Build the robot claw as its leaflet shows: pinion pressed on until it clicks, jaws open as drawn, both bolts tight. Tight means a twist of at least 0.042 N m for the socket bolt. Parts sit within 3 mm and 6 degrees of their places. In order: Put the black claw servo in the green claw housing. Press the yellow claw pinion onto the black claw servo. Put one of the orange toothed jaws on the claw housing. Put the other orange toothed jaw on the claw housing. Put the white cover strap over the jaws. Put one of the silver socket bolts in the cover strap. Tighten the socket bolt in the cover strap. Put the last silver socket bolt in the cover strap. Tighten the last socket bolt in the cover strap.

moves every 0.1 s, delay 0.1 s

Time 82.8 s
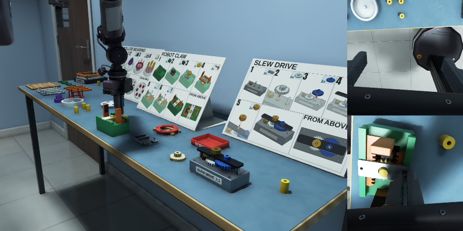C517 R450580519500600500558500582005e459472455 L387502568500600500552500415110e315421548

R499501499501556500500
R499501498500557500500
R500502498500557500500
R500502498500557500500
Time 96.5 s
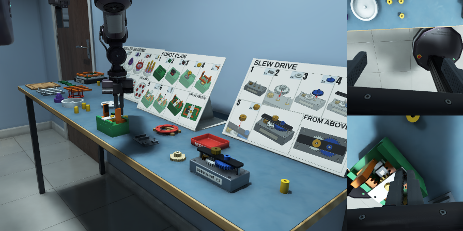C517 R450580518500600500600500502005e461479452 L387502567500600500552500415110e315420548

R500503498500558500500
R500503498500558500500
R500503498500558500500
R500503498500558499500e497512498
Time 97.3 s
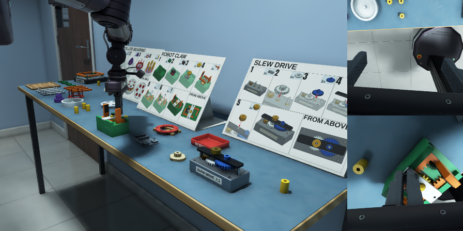C517 R450580519500600500484500401005e461489449 L387502567500600500552500415110e316420548

R500503497500558500500e499500501
R500503497500558500500e498500503
R500503497499558500500e496503504
R500503497499558500500e497502502
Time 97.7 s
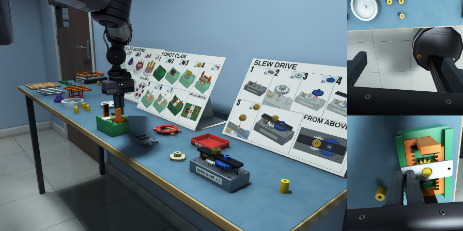C517 R450580519500600501414500448005e461488449 L387502567500600500552500415110e316420548

R500503497500558500500e498501503
R500503497500558500500e498502502
R499502497500558500500e498501503
R499501497500557500500
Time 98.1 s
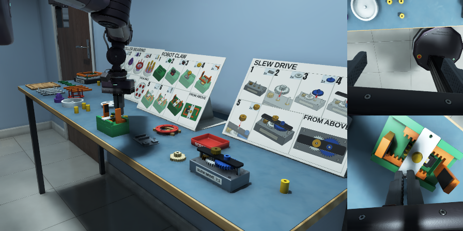C517 R450580519500600501406500533005e461489449 L387502567500600500552500415110e316420548

R499501497500557500500e497509499
R499501497500545500514
R499501498500522500508
hold
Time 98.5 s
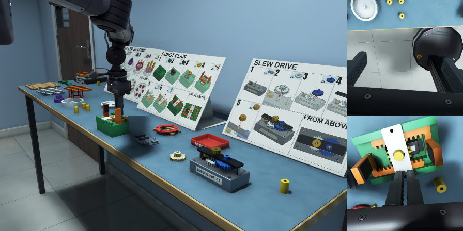C517 R450580519500600500451500587005e461491448 L388502567500600500552500415110e315420548

hold
hold
R500500498
R500499498500487500500
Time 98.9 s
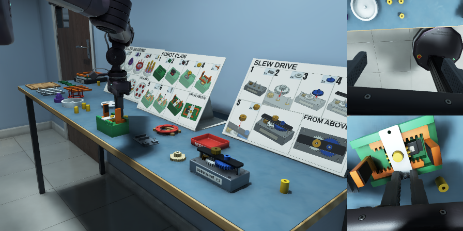C517 R450581518500600500452500588013e461492448 L388502568500600500552500415110e315420548

R500498498500464500500
R499498498500448500500
R499498498500443500500
R500499498500442500500e501484506
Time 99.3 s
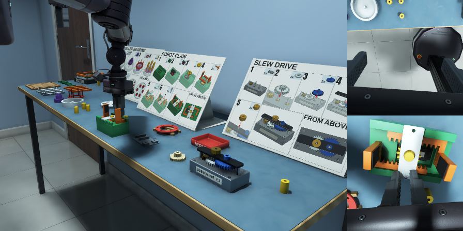C517 R450580518500600500412500547013e461489449 L387502567500600500552500415110e315420548

R500499499500442501500
R500499499500443500500
R499499499500443500500
R499499498500443500500e497482508
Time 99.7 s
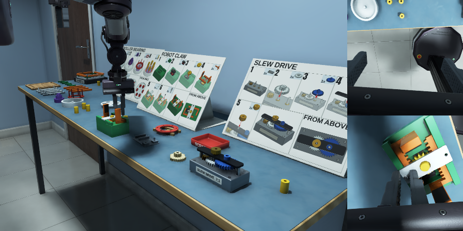C517 R450580518500600500407500463013e462483451 L388502568500600500552500415110e315421548

R499499498500443500500
R500499499500443500500
R499499499500442500500
R500499499501442500500
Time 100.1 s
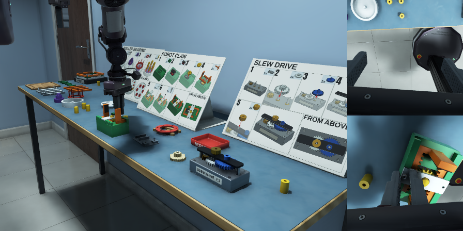C517 R450580518500600500469500405013e461475454 L387502567500600500552500415110e315420548

R500499499500443500500
R499499498500443500500e497496504
R499499498500443500500e499501499
R500500498500443500500e499502500
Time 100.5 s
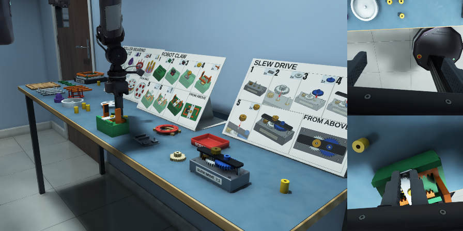C517 R450580518500600500553500415013e459470456 L387502568500600500552500415110e315420548

R500499499500443500500e498501502
R500499499500443500500e498500503
R500499499500442500500e498500502
R500499499500442500500e499502502
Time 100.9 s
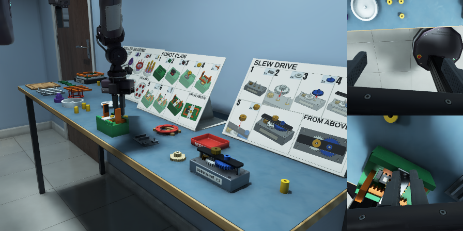C517 R450580518500600500599500486013e459470456 L388502567500600500552500415110e315420548

R499499498500443500500e499501502
R500499498500443500500e499501502
R500500498500443500500e499502502
R499500498500455500500e499502502
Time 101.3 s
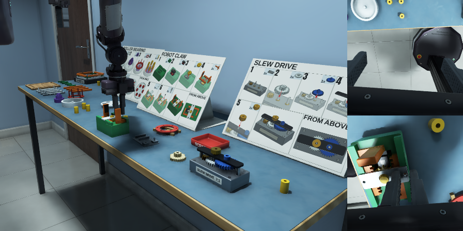C517 R450580518500600500575500566013e459469456 L387502567500600500552500415110e315420548

R500499499500478500500
R500499499
hold
hold
R499499498500500500487
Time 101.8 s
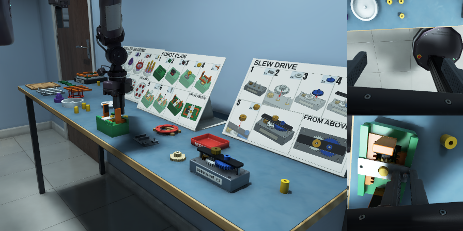C517 R450580518500600500552500586013e459469456 L387502568500600500552500415110e315420548

hold
hold
hold
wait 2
R500500499500513500500
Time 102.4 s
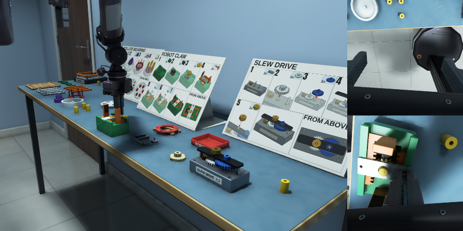C517 R450580518500600500551500586005e459469456 L387502567500600500552500415110e315420548

R500500499500536500500
R500501499501551500500
R500501498501556500500
R500502498500556500500
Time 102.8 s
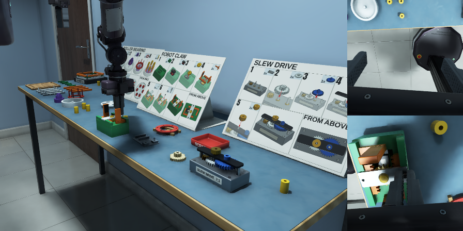C517 R450580518500600500584500554005e461474454 L387502567500600500552500415110e315420548

R500503498500556500500
R499503498500557500500
R499503498500557500500
R500503498500556500500
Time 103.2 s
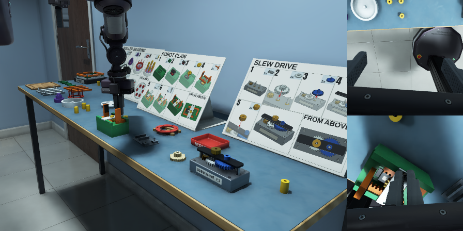C517 R450580518500600500596500472005e462481451 L387502567500600500552500415110e315420548

R500503498500556500500
R500503497500557500500
R500503497500557500500e497510500
R500503497500557500500e498505500
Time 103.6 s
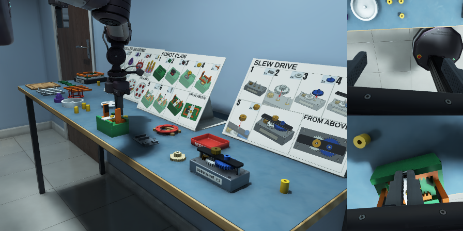C517 R450580518500600500542500409005e461488449 L387502567500600500552500415110e315420548

R500503497500556500500e498502502
R500503497500556500500e498501502
R500503497499557500500e497502502
R500503497499557500500e497502503
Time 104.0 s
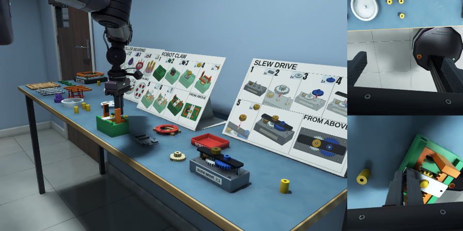C517 R450580518500600501460501408005e462489449 L387502567500600500552500415110e316420548

R500503497500556500500e498500504
R500503497500556500500e498502501
R500503497500557500500e498502502
R500502497500557500500e498501504
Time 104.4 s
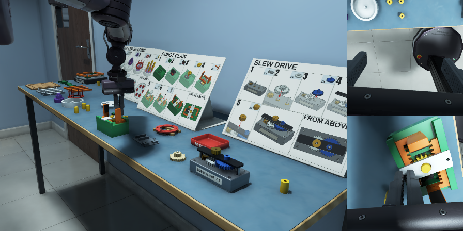C517 R450580518500600501404500470005e461489449 L387502567500600500552500415110e316420548

R499502497500556500500e498502502
R499501497500556500500e498501502
R499501497500557500500
R499500497500544500514e497506502
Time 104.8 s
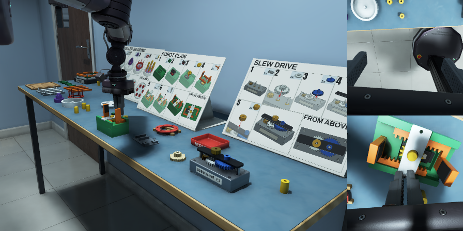C517 R450580518500600501415500553005e462489449 L388502568500600500552500415110e316420548

R499500497500521501508
hold
R499500499500500500500
R500500499
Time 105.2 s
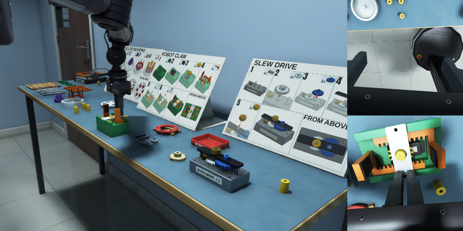C517 R450580518500600500443500582012e461490448 L387502567500600500552500415110e315420548

hold
R500499499500490500500
R499498499500471500500
R499498499500458500500
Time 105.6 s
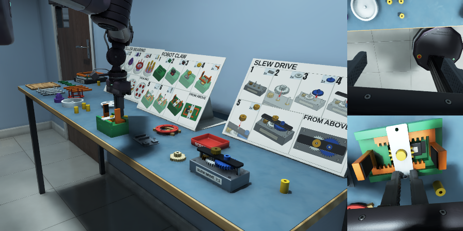C517 R450581518500600500438500578013e461490449 L388502567500600500552500415110e315420548

R500499499500454500500
R500499499500454500500e499487507
R500499498500454500500
R499499498500465500500
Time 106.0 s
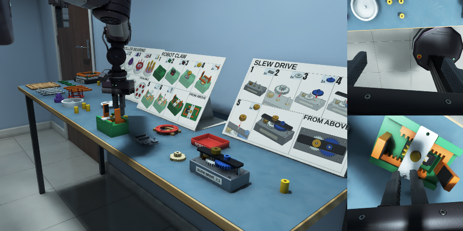C517 R450580518500600500403500523013e462485450 L387502567500600500552500415110e315420548

R499499499500484500500
hold
hold
R500500498500500500500
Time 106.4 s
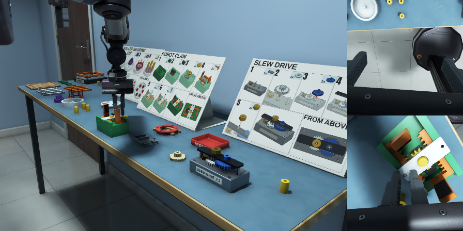C517 R450580518500600500400500491013e461483451 L387502567500600500552500415110e315420548

hold
R499499498
R499499498501500500487
hold
hold
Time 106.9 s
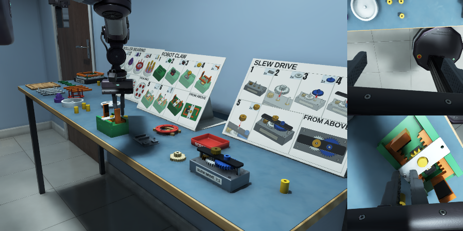C517 R450580518500600500400500491013e462483451 L387502568500600500552500415110e315420548

hold
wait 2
R500500499
R500502499
R499504499500510500500
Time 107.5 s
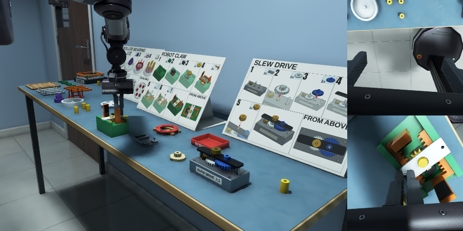C517 R450580518500600500400500491005e462483450 L387502567500600500552500415110e315420548

R499504499500527500500
R499504498500539500500
R499504498500543501500e498511498
R499504498500544501500
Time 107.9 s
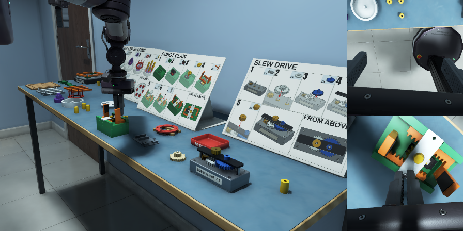C517 R450580518501600500403501525005e461486450 L387502567500600500552500415110e316420548

R499504498500544500500
R499504498500534500500
R499504498500517500500
hold
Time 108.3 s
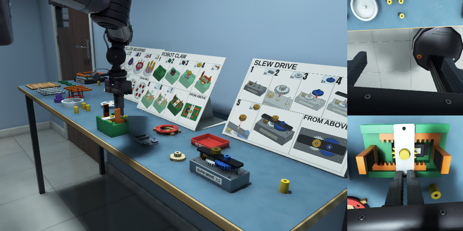C517 R450580518500600500433500575005e461490449 L387502567500600500552500415110e316421548

hold
R499502499501501501500
R499500499501501501514
R499500499500500500507
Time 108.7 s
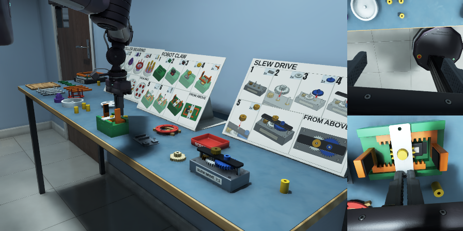C517 R450580518500600500437500577005e461490449 L387502567500600500552500415110e316421548

R499500499500500500500
hold
R499500498
hold
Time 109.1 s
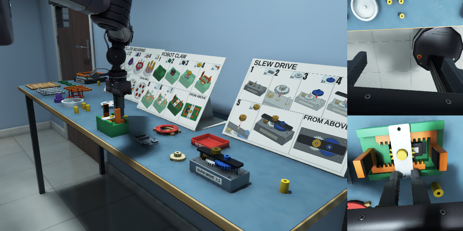C517 R450580518500600500437500578015e461490449 L387502568500600500552500415110e315421548

hold
hold
R499485499e502489503
R500470499500499500519e506476503
